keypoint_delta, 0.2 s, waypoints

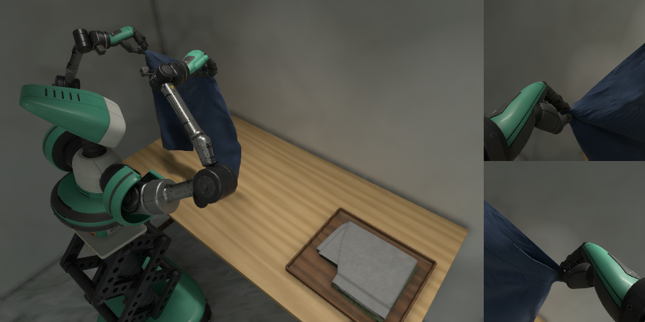R -145 538 1039, 40 76 51, 33 -64 69, 0, tips 15 41 125, 22 53 126, 3 48 124, -12 47 122, -28 49 109. L -399 544 1262, 53 77 35, -64 64 -43, 0, tips 15 -35 123, 21 -48 125, 6 -48 126, -12 -47 122, -28 -48 109. Base. Camera 1930, -3 67 74, 100 5 0

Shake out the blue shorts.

R497532496495509488496511490t505536480i497476489m501492495r500500500l500501500 L497533497488509491489511492t504468484i497520490m500511494r500499500l500499500 B500500500
